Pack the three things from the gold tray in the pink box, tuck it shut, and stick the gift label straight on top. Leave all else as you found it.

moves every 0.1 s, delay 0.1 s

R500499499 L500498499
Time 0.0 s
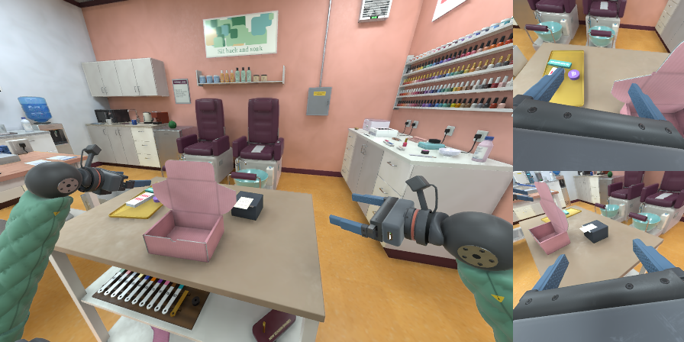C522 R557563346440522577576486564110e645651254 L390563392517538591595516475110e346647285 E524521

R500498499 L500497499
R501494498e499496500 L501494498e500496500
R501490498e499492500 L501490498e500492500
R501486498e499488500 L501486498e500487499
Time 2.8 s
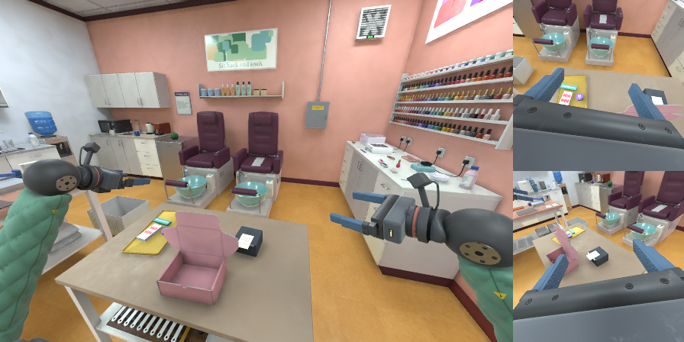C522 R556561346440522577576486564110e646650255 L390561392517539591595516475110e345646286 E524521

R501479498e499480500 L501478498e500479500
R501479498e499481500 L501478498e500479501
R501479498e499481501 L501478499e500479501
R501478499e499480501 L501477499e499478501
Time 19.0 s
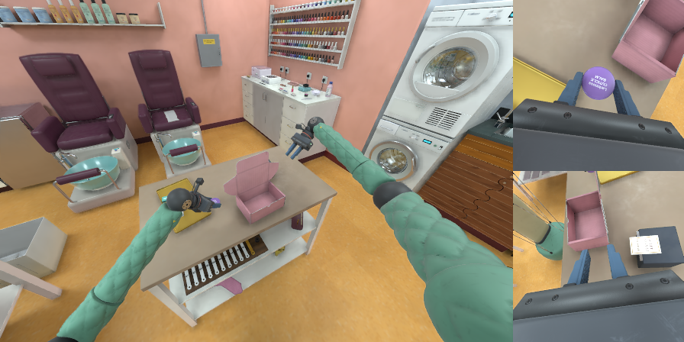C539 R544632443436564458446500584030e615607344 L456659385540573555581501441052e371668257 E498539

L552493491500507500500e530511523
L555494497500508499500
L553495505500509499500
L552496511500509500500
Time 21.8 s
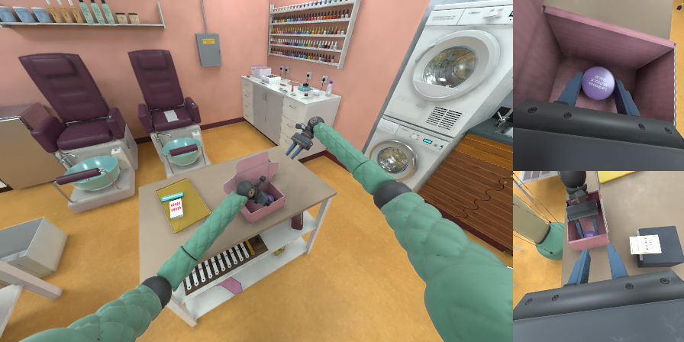C539 R544632442436564458446500584030e615607343 L518683411557573537554500416067e412671292 E498539

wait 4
L499498499
L498498499
hold
hold
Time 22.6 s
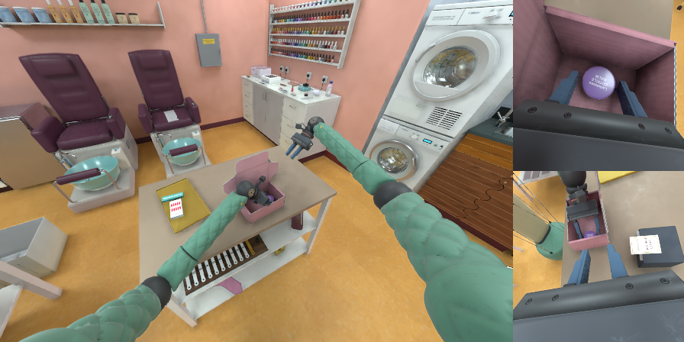C539 R544632442436564458446500584030e615607343 L518683411557573537554500416067e412671292 E498539

hold
L500485498
L499470496
L493459492500497500500
L486456487499492500500e498498502
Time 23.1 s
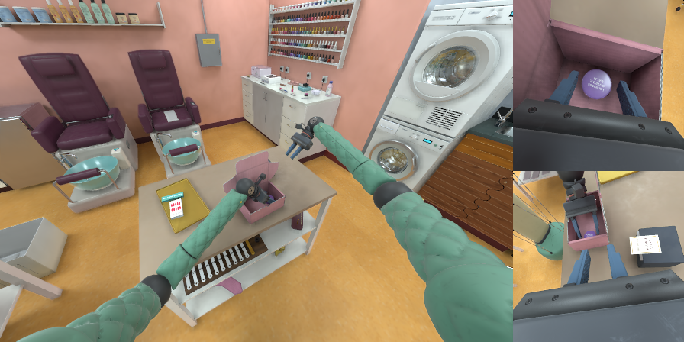C539 R544632442436564458446500584030e615607343 L518675410557573538555500416067e410669294 E498539

L479453483498489500500e498500498
L476454481498488501500e496500498
L474455480498487501500e495499500
L473455479498487501500e496498501
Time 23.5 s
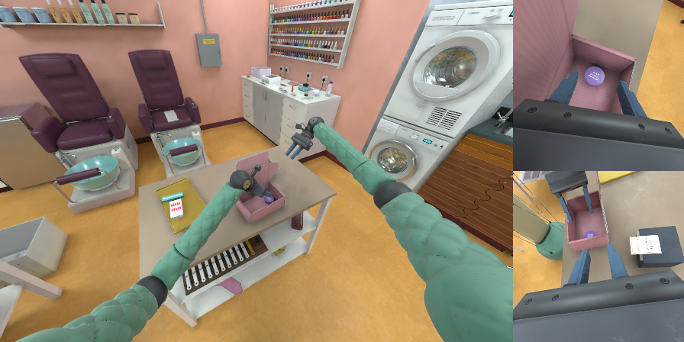C539 R544632442436564458446500584030e615607343 L509655403550574545568499427067e407670292 E498539

L472458479498487500500
L469460477497486500500
L464468474497487501500
L459477471498487501505e476497493
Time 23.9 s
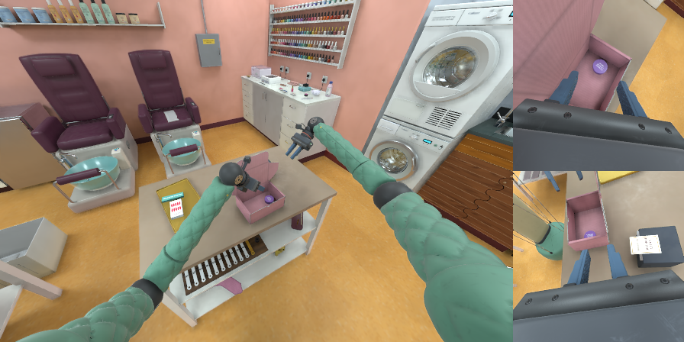C539 R544632442436564458446500584030e615607343 L496638394540576551581497442067e403669290 E498539

L454493473498487501500e469499483
L449505476497487501507e461497477
L447510484497486501500e459494477
L444510490497484501500e450485482
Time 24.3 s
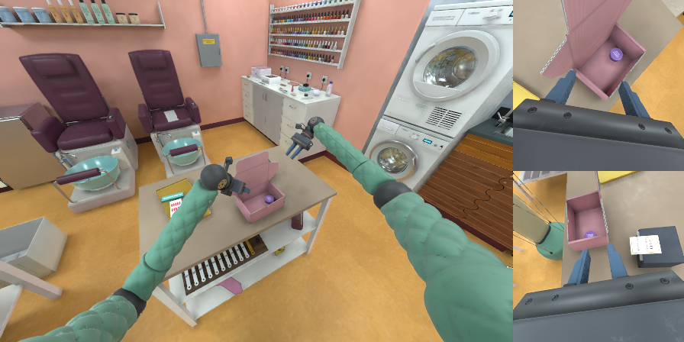C539 R544632442436564458446500584030e615607343 L477636384529578555591496458074e387668281 E498539

L443510496497483501500e456485484
L442509500497483501500e466488484
L444510503497483501500e463482489
L445511506497484501503e465481490
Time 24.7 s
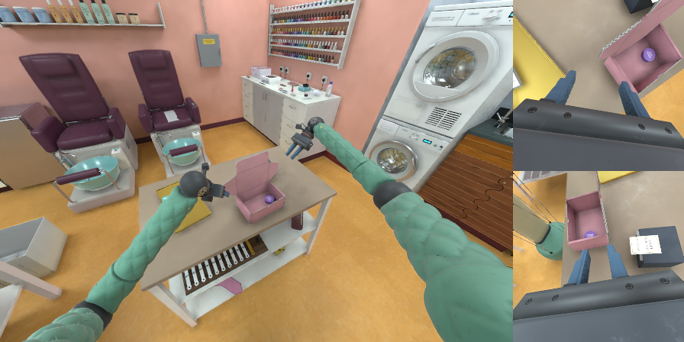C539 R544632443436564458446500584030e615607343 L453641383514581557598496482074e369661273 E498539

L444513509497484501500
L448515509497485501500
L447517511498485501500
L449518512498485501503e476483495
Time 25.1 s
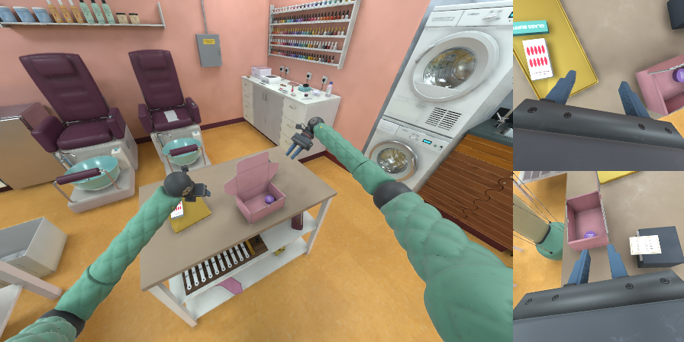C539 R544632443436564458446500584030e616607344 L429647387500584555600497506074e360658267 E498539

L450520514498486501500e476481499
L451521515498487501500
L452523515498487501500
L455521515498488501500
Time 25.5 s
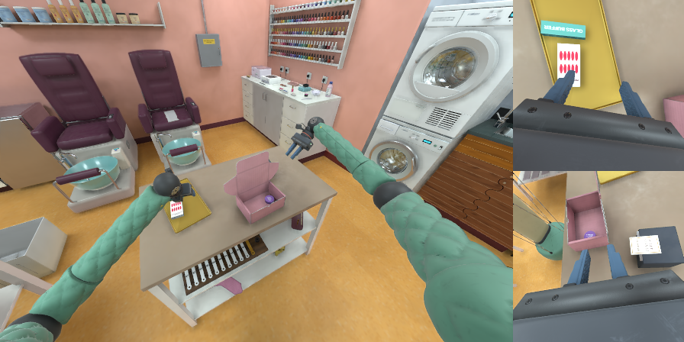C539 R544632443436564458446500584030e616607344 L408657394488585551596498526077e352652264 E498539

L461519513498489501500
L471514509499492501500
L484507505
L495501501
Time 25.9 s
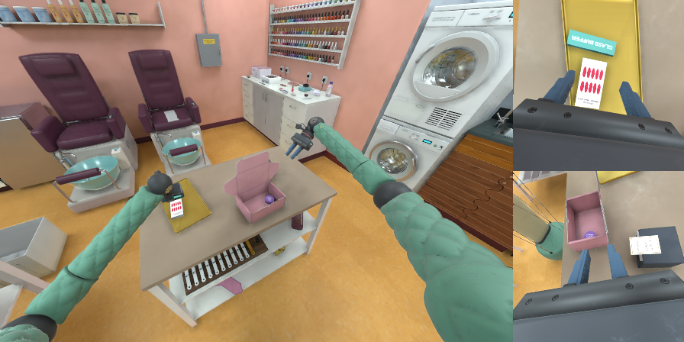C539 R544632442436564458446500584030e616607343 L393665399480586546592500540077e351651263 E498539

hold
L501498499500499500500
L502498499
hold
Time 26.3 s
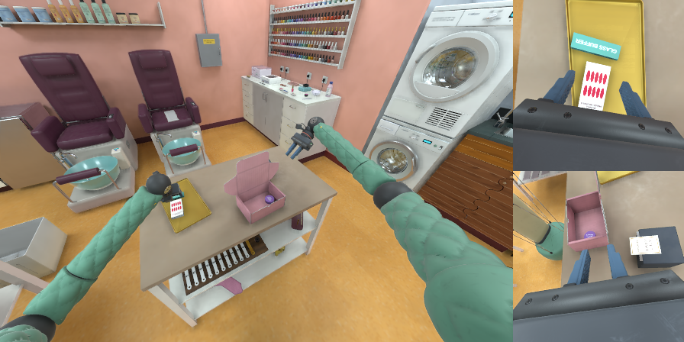C539 R544632442436564458446500584030e616607344 L392665399480586546591500540077e351651263 E498539

hold
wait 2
L502498499
hold
hold
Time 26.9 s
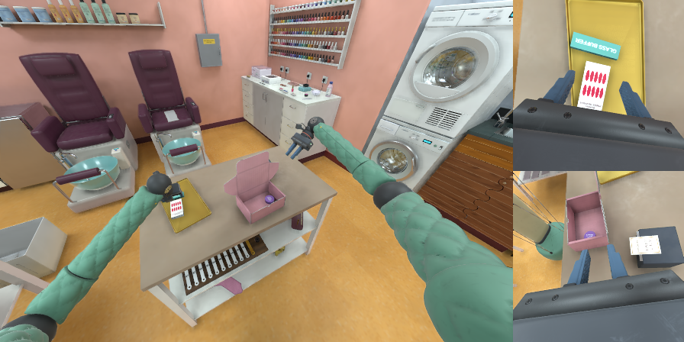C539 R544632442436564458446500584030e616607343 L393665399480586546592500540077e351652264 E498539

hold
L500508501
L499518504500501501500
L499524505
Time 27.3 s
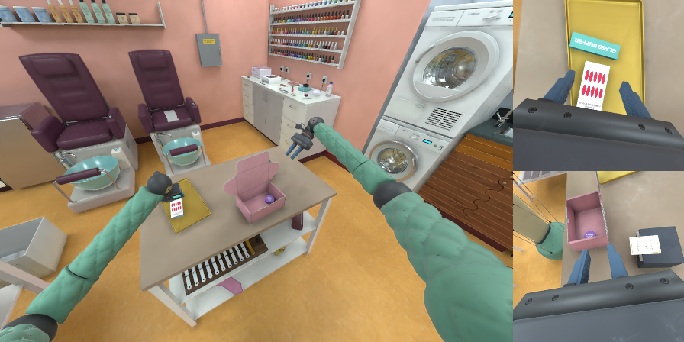C539 R544632442436564458446500584030e616607343 L392668400480587546592500540077e352652263 E498539

L498525505
L499521503
L500516501
L500514500500500500500
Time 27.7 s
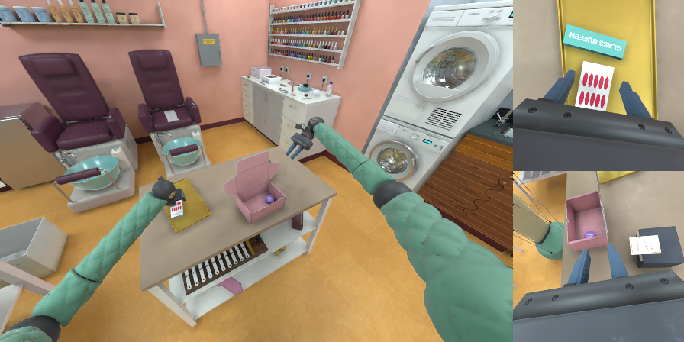C539 R544632442436564458446500584030e616607343 L392678402480586546592500540077e354654262 E498539

L500512500
L501507499
hold
hold
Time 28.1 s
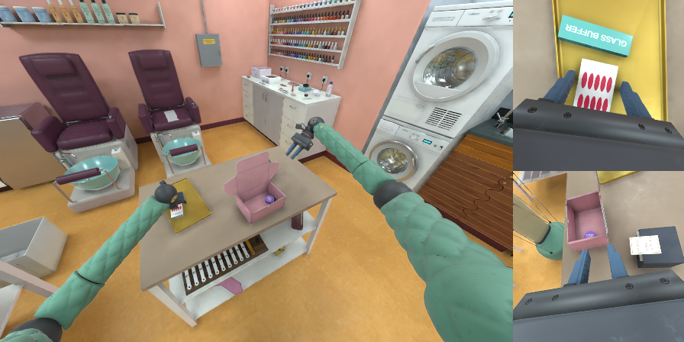C539 R544632442436564458446500584030e616607343 L392683402480586546592500540077e354655261 E498539

L500498499500500500497
L500498499500500500496
L501498499500500500497
hold
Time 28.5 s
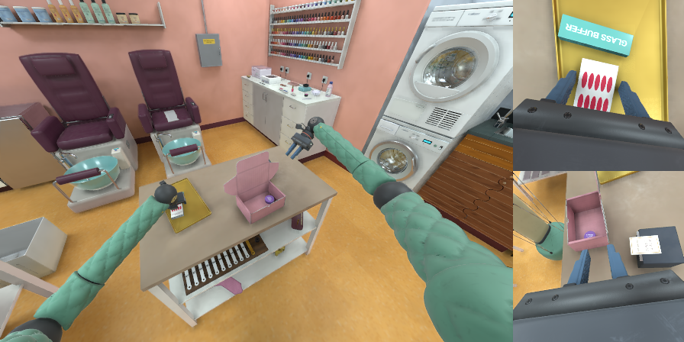C539 R544632442436564458446500584030e616607343 L391683402480587546592500539071e354655261 E498539

L501499499500500500497
hold
L500498499500500500497
hold
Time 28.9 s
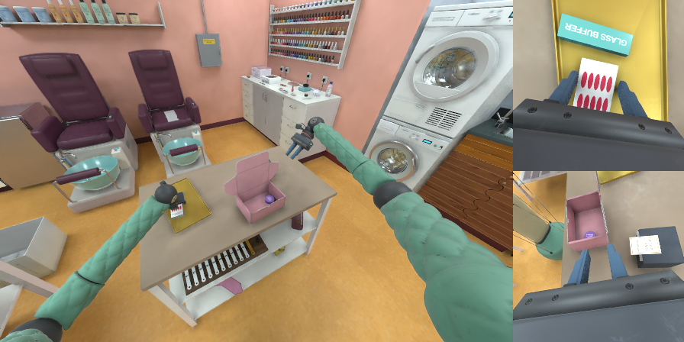C539 R544632442436564458446500584030e616607343 L392683402480587546592500539065e354655261 E498539

L500498499500500500497
hold
L501498499500500500497
hold
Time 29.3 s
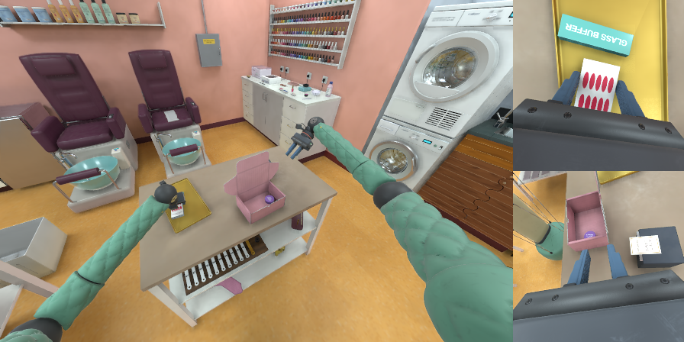C539 R544632442436564458446500584030e616607343 L391683402480587546592500539059e354655261 E498539

L501498499500500500497
hold
hold
hold
L500487499e505501507
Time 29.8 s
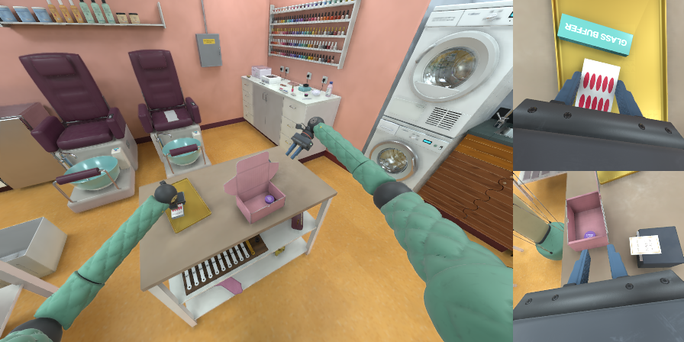C539 R544632442436564458446500584030e616607343 L392683402480587546592500539057e354655261 E498539

L502475499
L509469496501503500500
L518469492500506500500
L532473486500510500500
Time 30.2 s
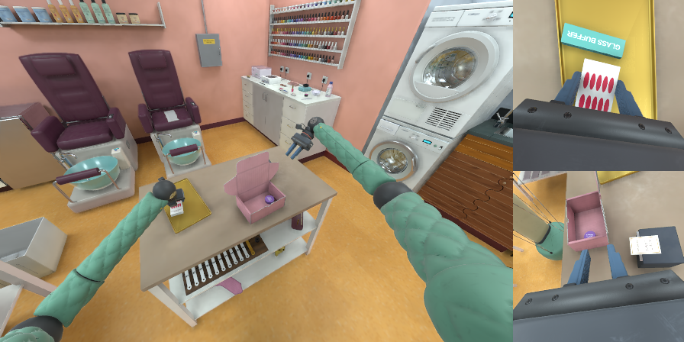C539 R544632442436564458446500584030e616607343 L394674401481587547593500537058e353653263 E498539

L543480482500514500500
L549486479500516500500
L549486479500516500500
L549488479500517500500
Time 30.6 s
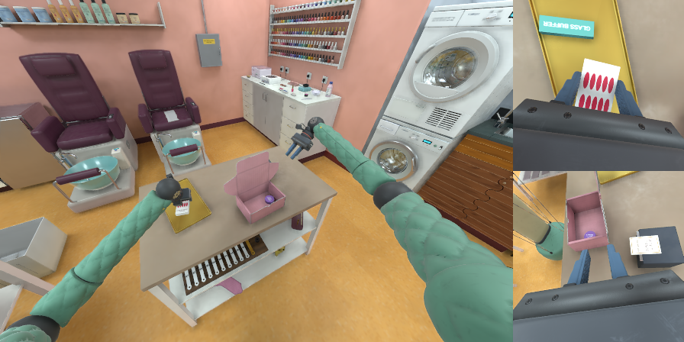C539 R544632442436564458446500584030e616607343 L412666394491586549599500517058e353653263 E498539

L549488480500517500500
L550489480500517500500e511506511
L551490480500517500500e514507513
L552492483499518499500
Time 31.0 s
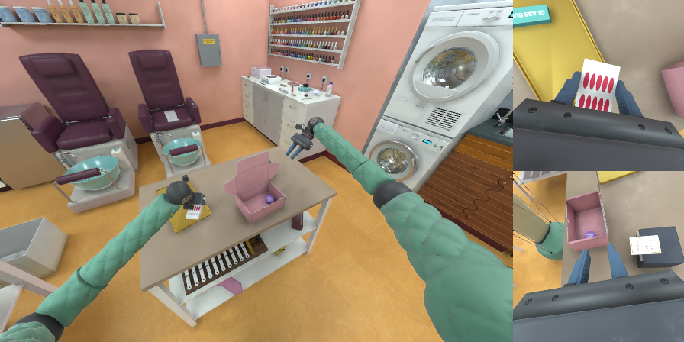C539 R544632443436564458446500584030e616607344 L433661385503586550600501492058e355654266 E498539

L553493485499518499500
L552494489500518500500
L553494492500519500500
L553495498500518500500
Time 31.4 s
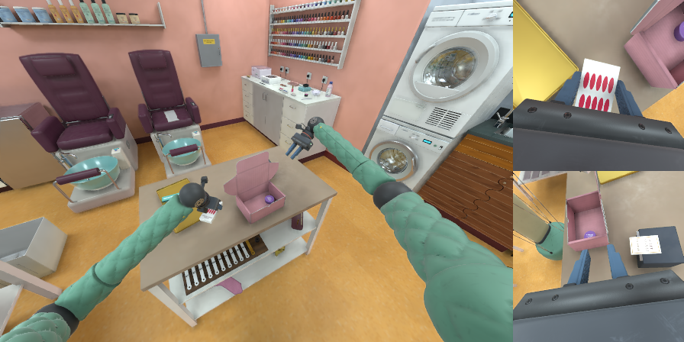C539 R544632443436564458446500584030e615607344 L456659380517587547594501465058e362656275 E498539

L552495503500518499500
L552495508500518499500e532504535
L551495513500518500500e534502537
L551496517500517500500
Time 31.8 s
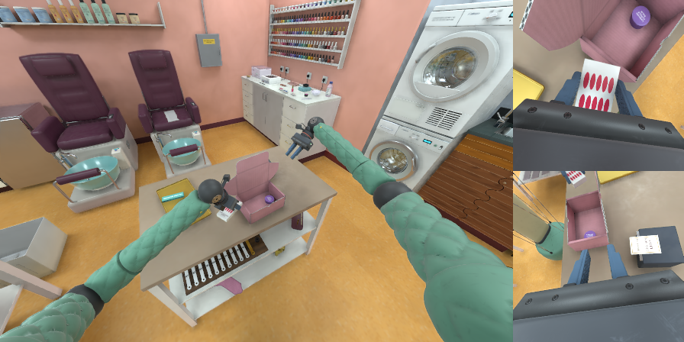C539 R544632442436564458446500584030e615607343 L479657382529587541581501441058e374657289 E498539

L548497520500517499500
R499498498 L545500524500517499500
L540503526500516500500
L531507524500513500500
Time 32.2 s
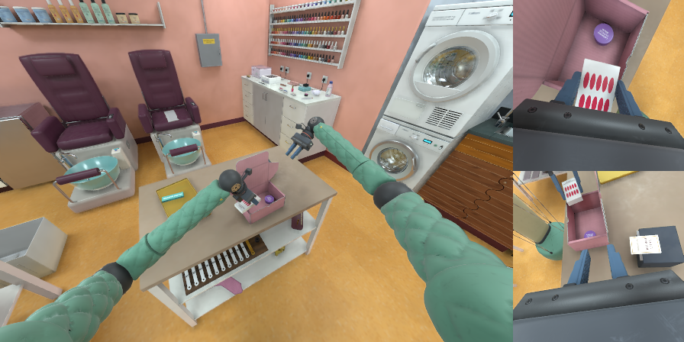C539 R544632442436564458446500584030e615607343 L499658392538587532564501423058e387654304 E498539

L519509520500510499500
L508505511500505499500
hold
hold
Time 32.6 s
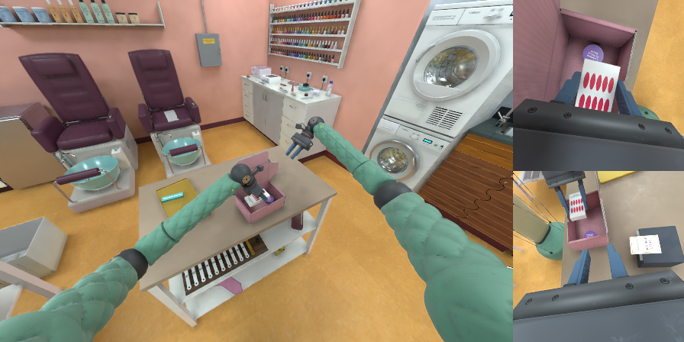C539 R544632442436564458446500584030e615607343 L507661399542587526554500416058e391653308 E498539

hold
hold
hold
L498499500
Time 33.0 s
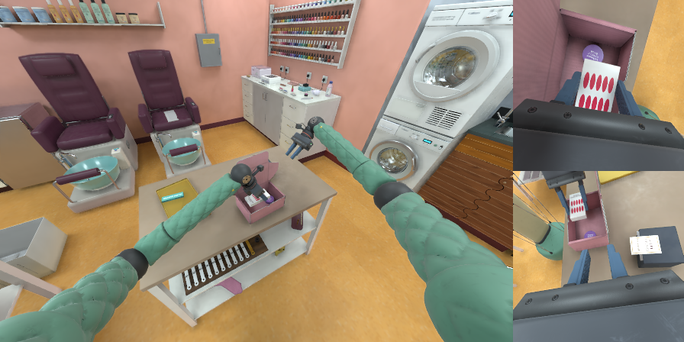C539 R544632442436564458446500584030e615607343 L507661399542587527554500416058e391653308 E498539

hold
hold
hold
hold
L497510501e505504497
